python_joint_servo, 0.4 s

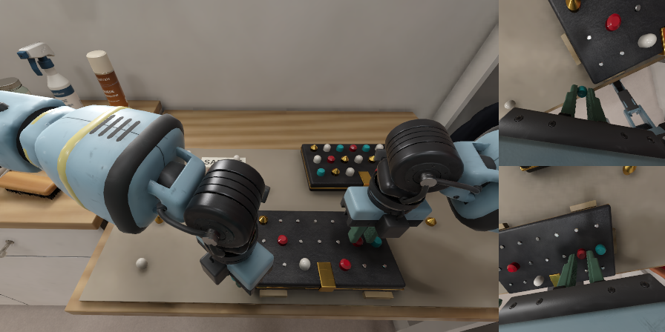R joints 96 52 -73 128 -97 99 -106, 390 -213 75, 0 -1 -100, 0 -100 1, 20. L joints 122 17 -101 125 -89 79 -116, 323 24 70, 0 0 -100, -68 -74 0, 18. Torso joints 428. Base. Head 0 46. Camera 183 0 478, 70 0 -72, 0 -100 0
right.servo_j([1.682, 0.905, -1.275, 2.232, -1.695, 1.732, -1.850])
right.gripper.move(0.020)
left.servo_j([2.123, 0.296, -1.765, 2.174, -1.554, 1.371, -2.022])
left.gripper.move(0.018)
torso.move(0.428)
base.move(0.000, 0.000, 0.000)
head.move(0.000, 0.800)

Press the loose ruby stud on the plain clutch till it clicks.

right.servo_j([1.672, 0.905, -1.282, 2.230, -1.710, 1.722, -1.852])
right.gripper.move(0.000)
left.servo_j([2.172, 0.254, -1.736, 2.114, -1.473, 1.384, -1.789])
left.gripper.move(0.000)
